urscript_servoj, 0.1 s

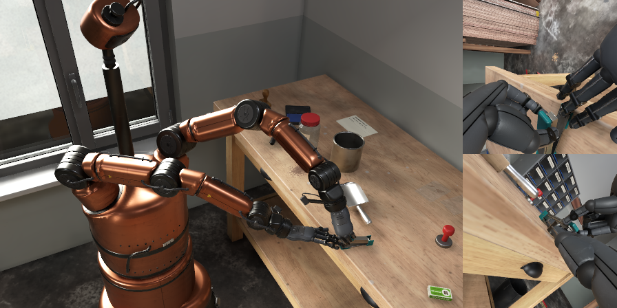R joints -50 94 -14 35 -8 -1 13, 541 437 836, 30 40 -87, 61 62 50, 25, tips 47 87 63, 22 121 81, 4 129 86, -15 121 82. L joints 35 41 19 64 -38 37 -39, 603 491 916, -1 46 -89, -93 33 18, 7, tips 12 -25 104, 13 -53 105, 6 -37 55, -8 -35 49. Torso joints 18. Camera 1251 -197 1922, -71 34 -61, 43 90 0
servoj([-0.8768, 1.6452, -0.2457, 0.6108, -0.1361, -0.0129, 0.2221]) # right
rq_move(175) # right
set_thumb([0.047, 0.087, 0.063]) # right
set_index([0.022, 0.121, 0.081]) # right
set_middle([0.004, 0.129, 0.086]) # right
set_ring([-0.015, 0.121, 0.082]) # right
servoj([0.6139, 0.7101, 0.3360, 1.1187, -0.6677, 0.6470, -0.6791]) # left
rq_move(233) # left
set_thumb([0.012, -0.025, 0.104]) # left
set_index([0.013, -0.053, 0.105]) # left
set_middle([0.006, -0.037, 0.055]) # left
set_ring([-0.008, -0.035, 0.049]) # left
set_torso([0.018])

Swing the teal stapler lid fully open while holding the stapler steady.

servoj([-0.8672, 1.6772, -0.2350, 0.5432, -0.1416, 0.0196, 0.2165]) # right
set_index([0.022, 0.121, 0.082]) # right
set_middle([0.004, 0.129, 0.085]) # right
rq_move(255) # left
set_thumb([0.012, -0.028, 0.103]) # left
set_index([0.013, -0.050, 0.104]) # left
set_middle([0.005, -0.038, 0.055]) # left
set_ring([-0.008, -0.035, 0.050]) # left
